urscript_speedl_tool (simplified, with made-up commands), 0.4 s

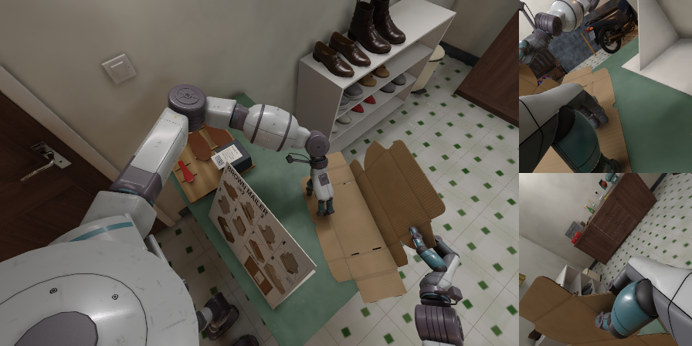R 428 769 221, -26 19 95, 94 27 21, 1, tips 23 44 154, 30 65 155, 5 66 154. L 155 911 392, -7 100 -5, -39 2 92, 69, tips 21 -13 153, 30 -102 155, 6 -103 155. Base. Camera 1735, -6 86 51, 100 7 0

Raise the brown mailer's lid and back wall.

right: speedl(in_tool([-0.003, 0.019, 0.000, 0.00, 0.03, 0.11]), a=5)
right: rq_move(235)
right: set_thumb([-0.001, -0.014, 0.001])
right: set_index([0.000, 0.016, -0.002])
right: set_middle([0.000, 0.016, 0.000])
left: speedl(in_tool([0.000, 0.000, 0.000, 0.00, 0.00, 0.00]), a=5)
left: rq_move(100)
left: set_thumb([0.000, 0.000, 0.000])
left: set_index([0.000, 0.000, 0.000])
left: set_middle([0.000, 0.000, 0.000])
set_base([0.000, 0.000, 0.000])
